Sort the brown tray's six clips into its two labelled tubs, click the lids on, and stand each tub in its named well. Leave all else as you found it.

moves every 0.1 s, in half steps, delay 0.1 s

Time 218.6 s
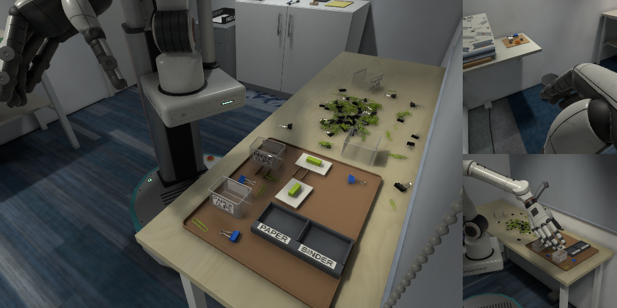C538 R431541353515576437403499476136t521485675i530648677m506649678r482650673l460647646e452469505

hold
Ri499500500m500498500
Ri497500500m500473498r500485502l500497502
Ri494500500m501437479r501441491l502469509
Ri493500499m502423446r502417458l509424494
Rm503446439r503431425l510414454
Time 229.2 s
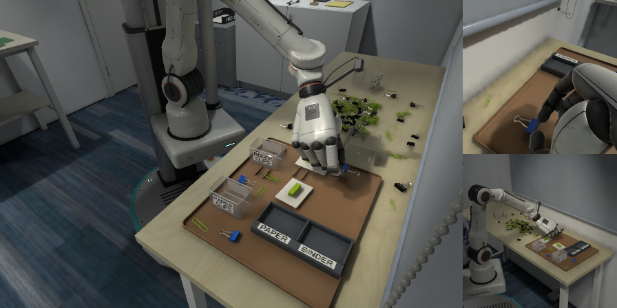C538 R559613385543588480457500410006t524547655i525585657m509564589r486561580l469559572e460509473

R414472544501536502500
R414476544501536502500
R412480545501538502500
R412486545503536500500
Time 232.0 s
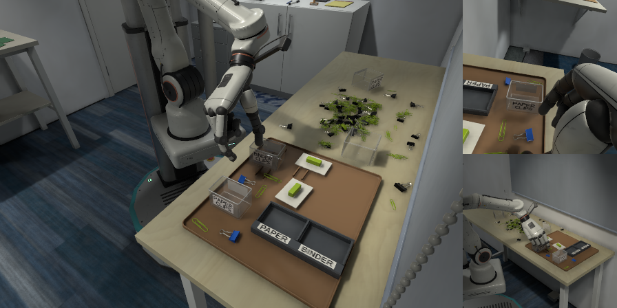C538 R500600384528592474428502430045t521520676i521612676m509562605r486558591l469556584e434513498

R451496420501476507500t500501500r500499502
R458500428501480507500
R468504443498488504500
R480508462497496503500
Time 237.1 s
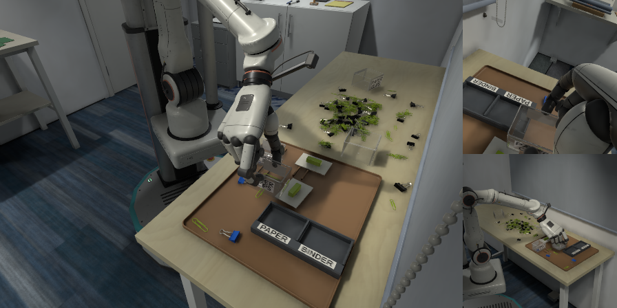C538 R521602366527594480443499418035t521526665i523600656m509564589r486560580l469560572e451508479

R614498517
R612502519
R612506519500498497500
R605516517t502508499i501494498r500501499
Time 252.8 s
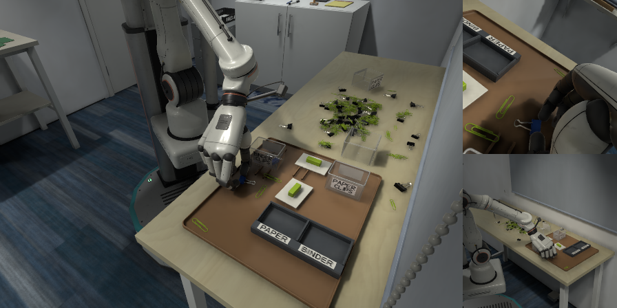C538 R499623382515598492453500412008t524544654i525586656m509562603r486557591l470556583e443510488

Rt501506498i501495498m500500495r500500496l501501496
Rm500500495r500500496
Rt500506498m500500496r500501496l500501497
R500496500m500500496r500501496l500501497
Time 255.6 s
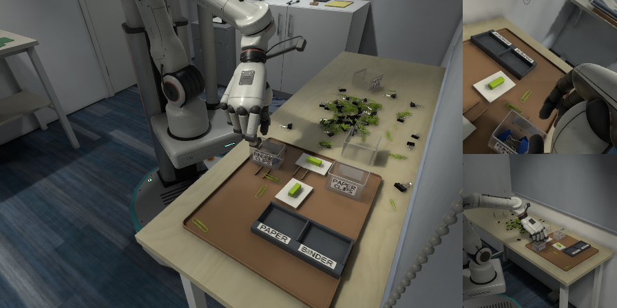C538 R513604399515599495467500406016t525539655i524593656m509561598r486559586l469557577e430513494

R497498481500480503500r500498507l501499506
hold
Rm499500501r500500503
R500500500499500498500l501500501
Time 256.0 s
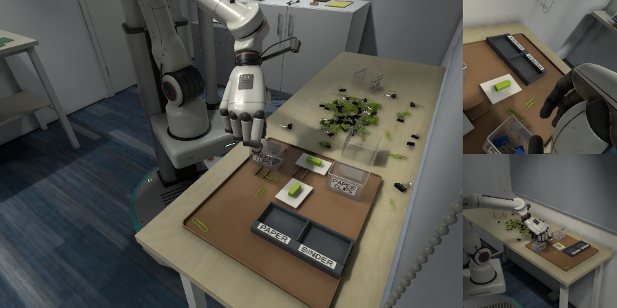C538 R513604396513599497478500402018t525539655i524593656m509562604r486557593l469556584e431513496

R500500500m500500501
hold
R504500502t500503500i500498500
R522500507500502500500t500505500i501495500
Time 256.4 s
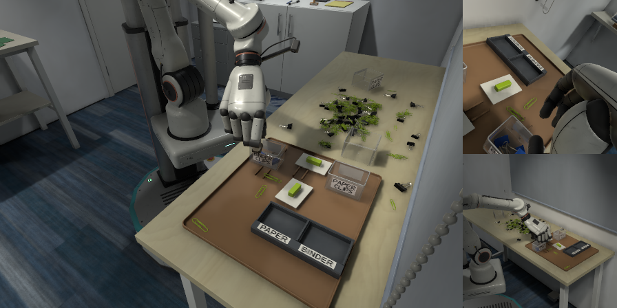C538 R513604396513599497479500402017t525539655i524593656m509562605r486557593l470556584e430513496

R546502516500504503500t500505500
R571504520502512509500i501495500
R588506518505522514500t500502500i500495500
R588510503506524516500t500502500
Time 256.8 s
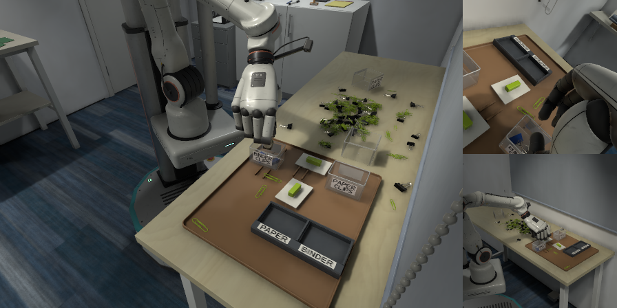C538 R524604400509600497472499404009t525544655i525588656m509562605r486557593l470556584e442509483

R575514482508522515500t500503500
R541516459509522513500t500503500
R502518439509522513500t500500499i500498499
R466516431509524513500t499500500i500499500
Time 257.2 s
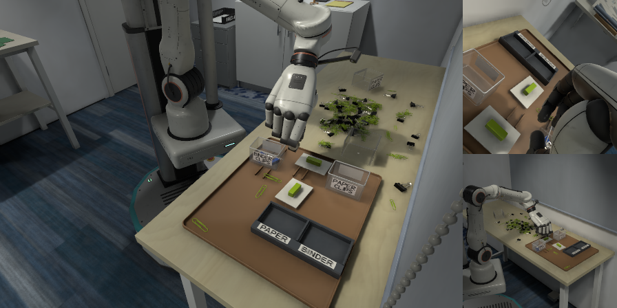C538 R536607394496600501455499411005t525547655i525585656m509562605r486557593l470556584e464509471

R443514433509526513500t500501500
R440512447506520510500t500504499i500498499m500500498r500501498l500500498
R451508466504510507500t500502500i500500501m499500500r500501500l500500501
R471502483m500500501r500500501l500500501
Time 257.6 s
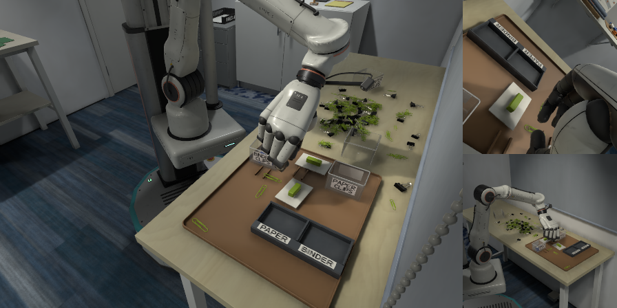C538 R525611382489599509442501419002t525549654i525584656m509562604r486557592l470556583e470511464

Ri500501501
R497500500498500501500m500500501
hold
hold
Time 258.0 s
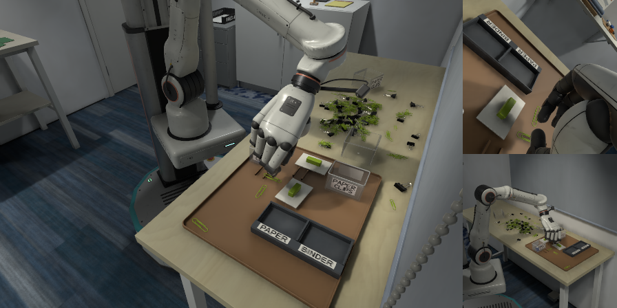C538 R523611380488599509441500419003t524549655i526585657m509562606r486557594l470556585e470511464

R494514502
R490534506
R488544508
R490542506498500501500
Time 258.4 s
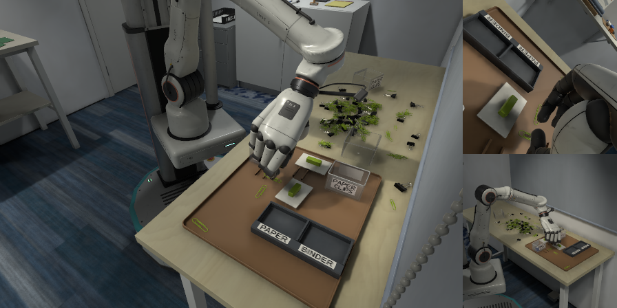C538 R522616381487599509441500419003t524549655i526585657m509562606r486557594l470556585e470511463

R493534504
R495524504
R495514504
R498504501
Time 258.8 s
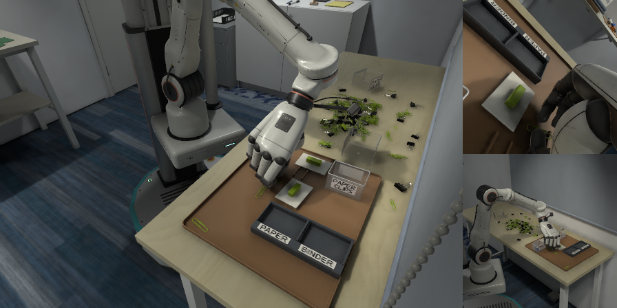C538 R521623382487599509441499419003t524549655i526585657m509562606r486557594l470556585e472512463

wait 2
Rt500504500i500495500
Rt500505500
Ri501495500
Rt500504500i501495500
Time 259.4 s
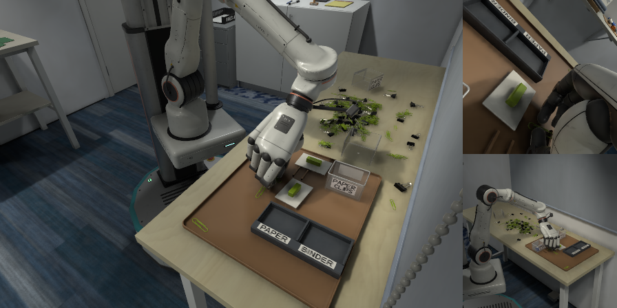C538 R521623382487599509441499419000t525553655i526581657m509561605r486557594l470556585e472512463

Ri501495500
Rt500500499i500498499
R498502501t500502498i500497498m500500497r500501497l501500498
Rt500503497i500496497m500499495r500500496l501500496
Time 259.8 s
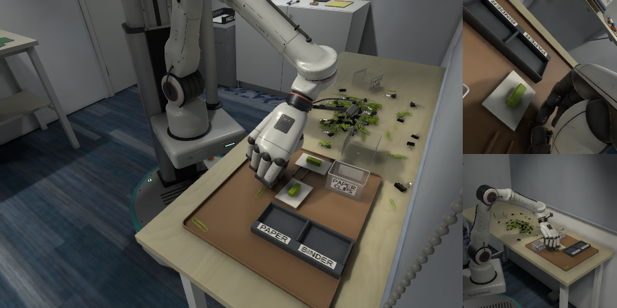C538 R521623382487599509441499419000t525554655i526579657m509561605r486557594l470556585e472512463

Rt500503499r500500496
Rm500500495r500500496l501500496
Rm500500496r500501496l500501497
Rm500501496l500501497
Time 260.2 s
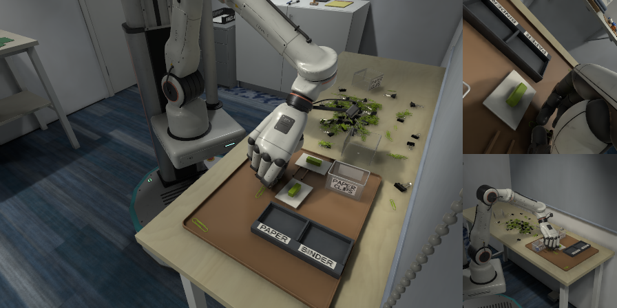C538 R521623382487599509441499419000t524554654i526578656m509561599r486557588l470556580e472512463

Rm500501497r499501497l500501498
R498496501t500502499i500497499m500501497r499501497l500501498
R498484501
R503470500499498498500r500501499
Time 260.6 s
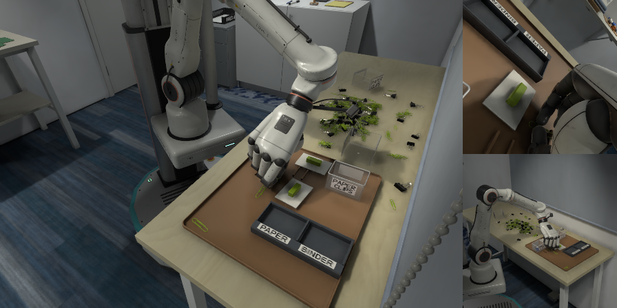C538 R521623382487599509441499419000t524554654i526578656m509562595r486558585l469558577e471512463

R513460497498496494500
R529454493492494488500
R544454493488488481500
R557456492483484475500
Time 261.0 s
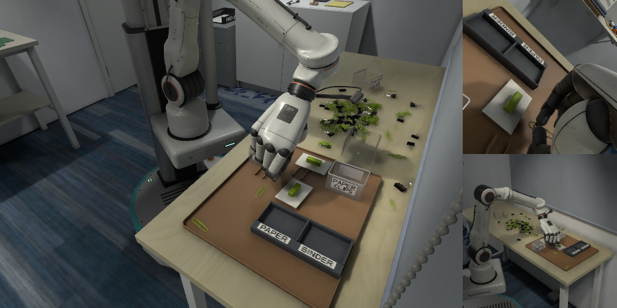C538 R526614381493600504444499417000t524554654i526578656m509562594r486559584l469558576e467510467

R563460490482482471500t500503499
R565464489484482469500t501504499r500501499l501500499
R568468486485482468500m500501499
R570474486484482466500
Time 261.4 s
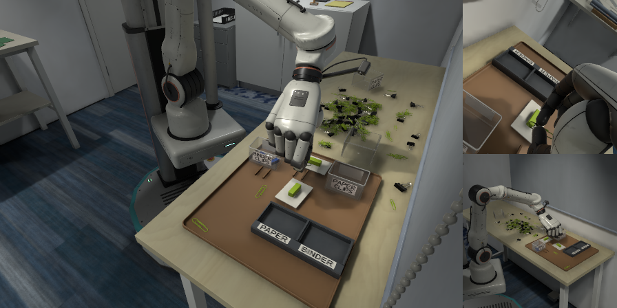C538 R541606378513599493455499411000t524554655i526578657m509562594r486559584l469558576e462509471

R572482485485482465500
R570492486487482467500t500503498m500500501l500500501
R563506484489484470500m500499501r500500501
R550520488490486474500
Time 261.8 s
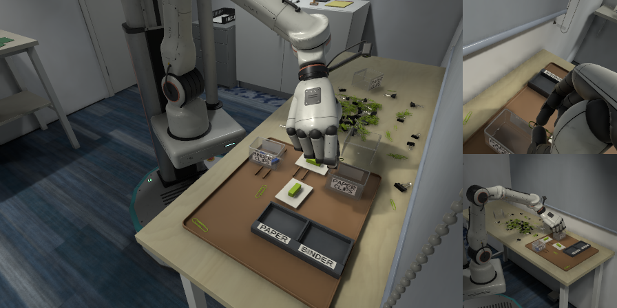C538 R558603374537592486467499405000t524554655i526578657m509563594r486559584l469558576e462509471

R530534492494492481500
R511532498
R503520500499498496500
hold
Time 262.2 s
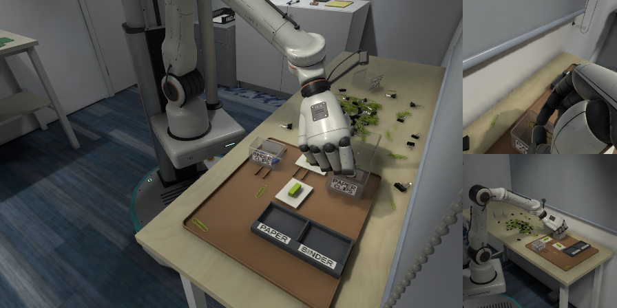C538 R565609373547587486472500404000t524555654i526578656m509562594r486559584l469558577e464510469

hold
hold
hold
Ri501497499m500500501
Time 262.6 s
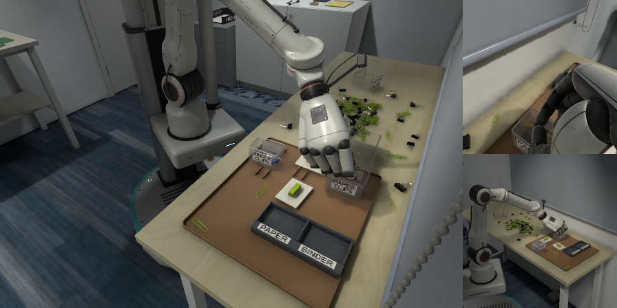C538 R565609373548587486473499404000t524555654i526578656m509562594r486559584l469558577e464509469

Rt500500499i500500499m500500503r500499502l501499502
Rt500492500i499508500r500498504l501498504
Rt500486502i498514500m500500503r500497505l501498506
Rt500485504i498514501m500500503r500497505l500499506
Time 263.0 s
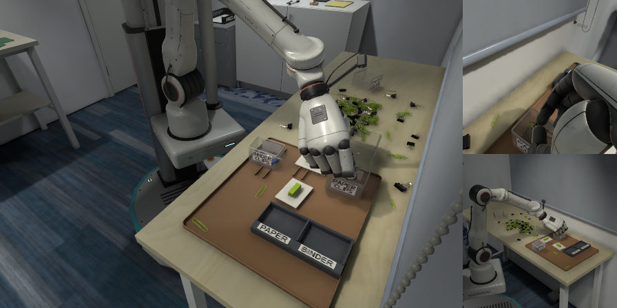C538 R565609373548587486473499404000t524551654i526582656m509562597r486558588l470556580e464509469

Rt500489503m500500503r500500503l500500503
Rt500493501m499500507r500500502l500500502
Rr500501502
Rt500498498m500500503
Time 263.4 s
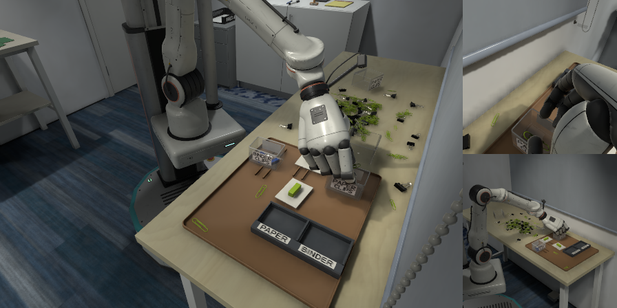C538 R565609373547587486473499404020t524537657i524594657m509562603r486556592l470555584e464509469

Rt500503498m500500501
Rt500504498
hold
hold
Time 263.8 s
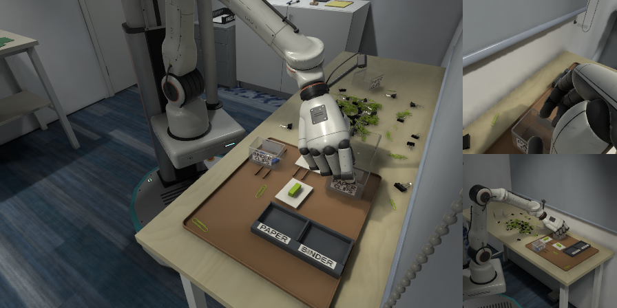C538 R565609373547587486473499404017t524539654i524594657m509562605r486557593l470555585e464509469

Rt500501500
hold
R497498500
hold
R497496500
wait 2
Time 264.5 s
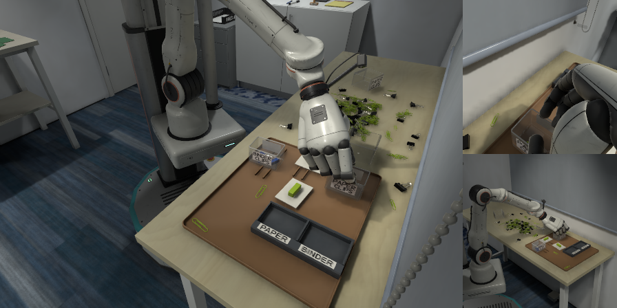C538 R565609373547587486473499404016t524540654i524594657m509562605r486557593l470555585e464509469

R483492499t500501500i500498499
R466486498500498500500t500504500i501494500
R452486497502488506500
R448492495504476510500i501495500
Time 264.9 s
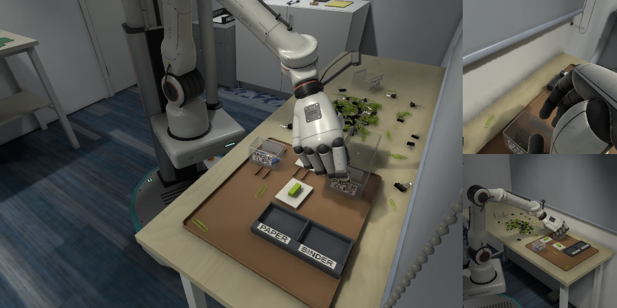C538 R559607372546588488477499403011t524543655i525589657m509562605r486557593l470555585e459509472

R452496494503472513500t500502500i500495500
R458496494502472514500t500502500
R461496495502472514500t500502500
R462498496501472513500t500503500
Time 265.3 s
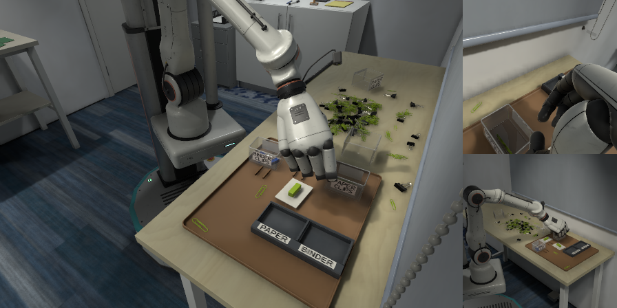C538 R549607372539592499497500400007t524545655i525585657m509562605r486557593l470555585e455508475

R463498498499472511500t500500499i500498499
R463500498499474511500t500502499i501496498m500500498r499501498l501500498
R465498496499474511500t500499500i500499499m500500501r499501501l501500500
R465498496499472511500t500502500i500498499m500501500r500501500l500500499
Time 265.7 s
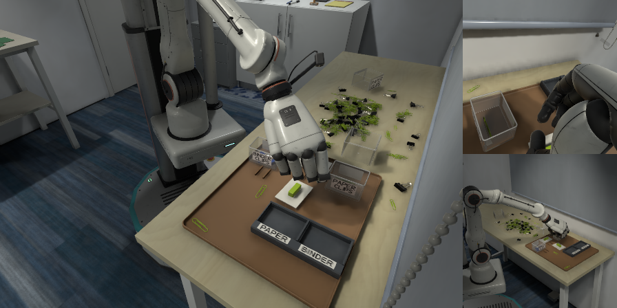C538 R541607371531595505517500401004t525547654i526583656m509561604r486557592l470555584e453508476

R462498499498470513500t500501501i500501501m500501502r500500502l500500501
R459500499496470514500t500501500i500499500m500501500r500500501
R458502497496470514500t500501500i500501500m500500501
R456502496495468512500t500501500
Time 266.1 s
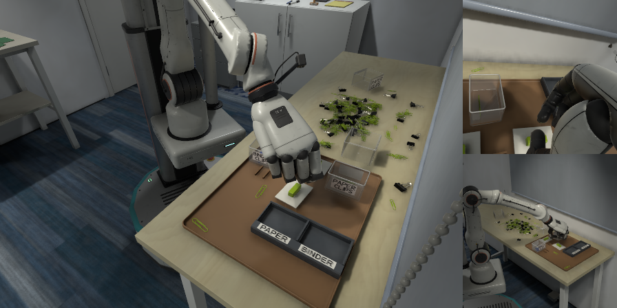C538 R532607370520598508538500408004t525548654i526584656m509562605r486557594l470555585e453508477

R455502497493466514500i500501500
R453502498492464515500
R455502500492464512500
R455504500492466512500
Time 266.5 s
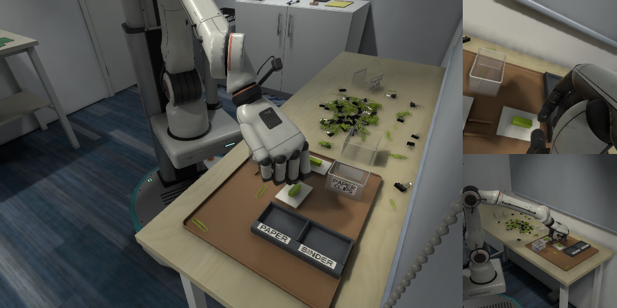C538 R522608370508599506561500421003t525549654i526585656m509562605r486557594l470555585e452508478

R456506499491468511500
R456508499492472509500
R459512499494480508500
R465514499495488504500
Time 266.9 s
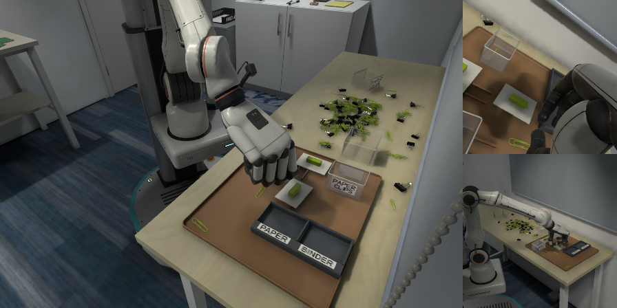C538 R512610369500600500576500434003t525549654i526585656m509562605r486557594l470555585e452508478

R479508500
R492502499
hold
hold
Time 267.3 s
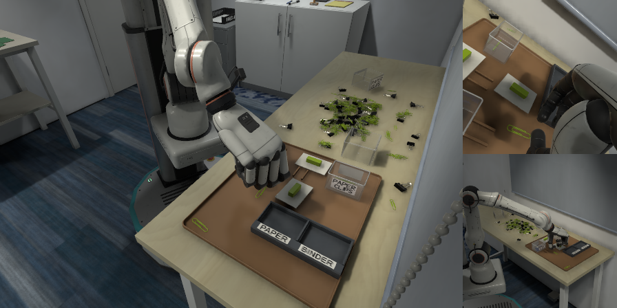C538 R509611369500600499577500436003t525549654i526585656m509562605r486557594l470555585e452508478

hold
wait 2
R501500502
hold
hold
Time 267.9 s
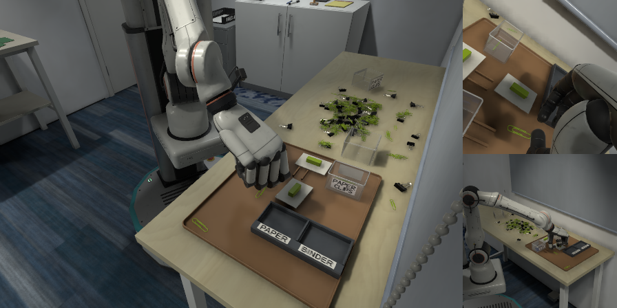C538 R510611369500600499577500436003t525549654i526585656m509562605r486557594l470555585e452508478

hold
R500520497500498500500
R502540496
R502548496500498500500
R500542497500496500500
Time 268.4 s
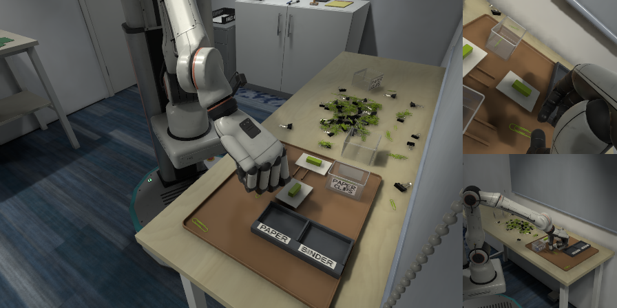C538 R510617368499600500578500437003t525549654i526585656m509562605r486557594l470555585e454508474

R499534498
R500524500
R498512501
R498504501
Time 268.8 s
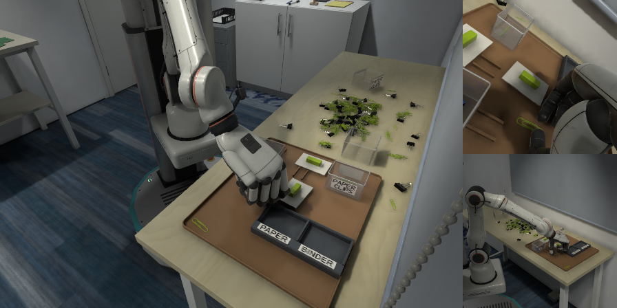C538 R510623368499600500579500438003t525549654i526584656m509562605r486557594l470555585e455509471

hold
Ri499500501
Rt500502500i500499501
Rt500505500i500497501
Ri500497501
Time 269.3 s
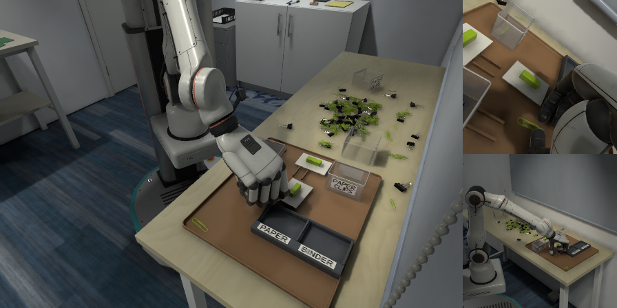C538 R510623368500600500578500438001t525551654i526584656m509562605r486557594l470555585e455509471

Rt500504500i500496501
Rt500503500i500496501
Rt500503500i501496500
Rt500499500i500499500
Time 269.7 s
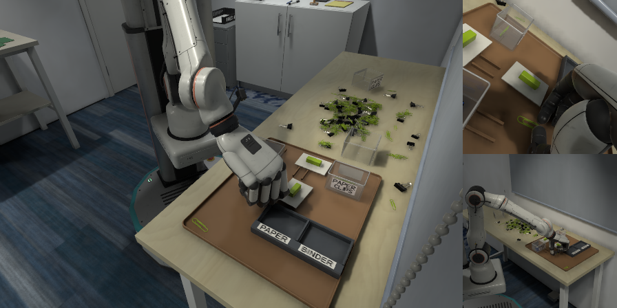C538 R510623368500600500578500438000t525554655i526582657m509562605r486557594l470555585e455509471

Rt500501499i500498499m500500499r500500499l501500499
R497506503500500500500t500503498i500495498m500499495r500500496l501500496
R497504503t501505497i501495498
Rm500500495r500500496l501501496
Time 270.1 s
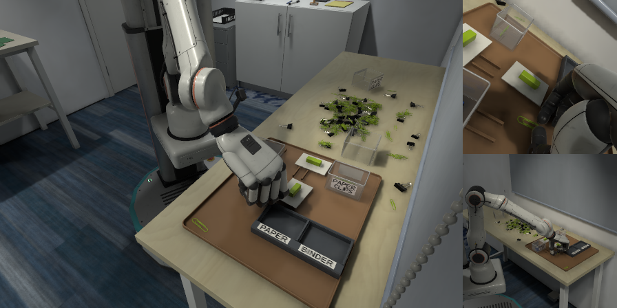C538 R510623368500600499578500438000t524554655i526581656m509561601r486557590l470556582e455509471

Rm500500495r500500496l501501496
Rr500500496
Rm500500496r500501496l500501497
Rm500500496r500501496l500501497
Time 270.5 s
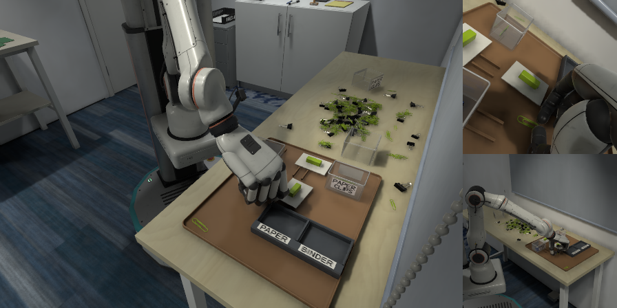C538 R510623368500600499578500438000t525554654i526581656m509561596r486557586l470557577e455509471

R497502503
R497492503m500501496r500501496l500501497
R500480503
R513464502497496503500
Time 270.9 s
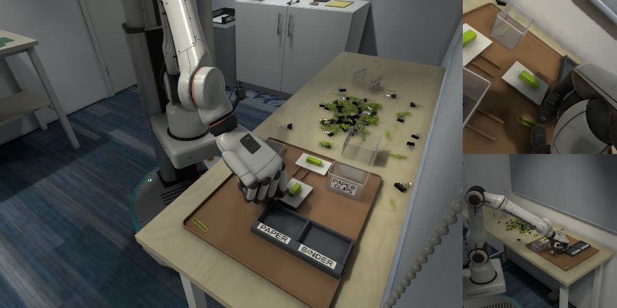C538 R510622368500600500578500438000t525554654i526581656m509562591r486558581l469558574e454509472

R528456502495490504500i501494498m500502498r499502498l500501499
R544458504492480507500
R554462503487472509500
R561466505484468509500
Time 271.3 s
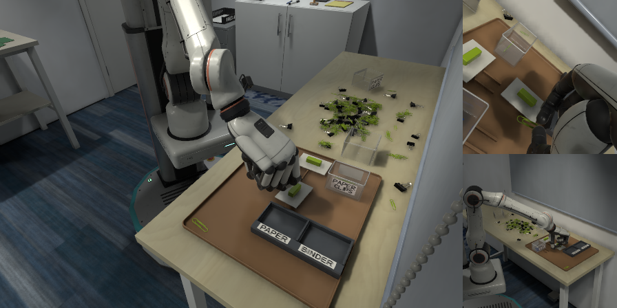C538 R519613368495600493586500449000t525554654i526581657m509564589r486560580l469559573e454508473

R563466506483468507500
R563470506484468506500
R565474504483466505500
R565476504481466503500
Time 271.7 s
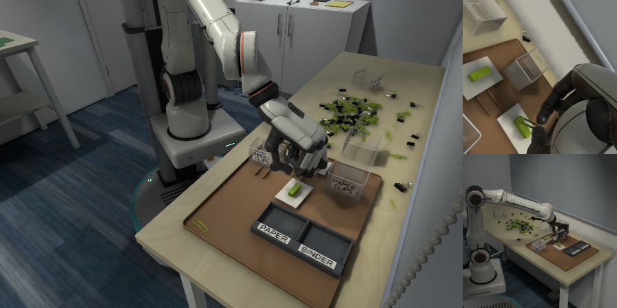C538 R533606368492597478596501472000t525554654i526581657m509564589r486560580l469559573e456509472

R565478504482466500500
R566480506482468500500
R566486506482468500500
R566490506482466497500
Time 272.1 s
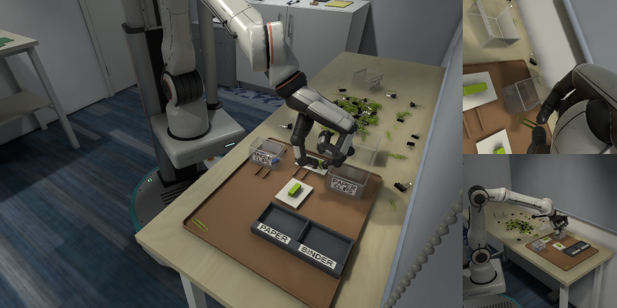C538 R548602369497593463600502497000t525554654i526581657m509564589r486560580l469559573e459509469

R566494503482466495500
R561504502483468496500
R552516502485472495500
R535528501490482495500
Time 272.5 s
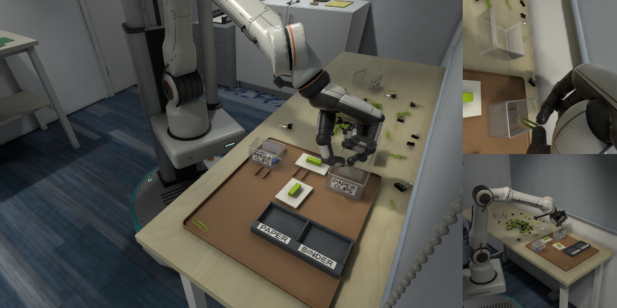C538 R562603368508587452598502520000t525554654i526581657m509564589r486560580l469559573e463510464

R518532500496492495500
R506520500
R498508501
hold
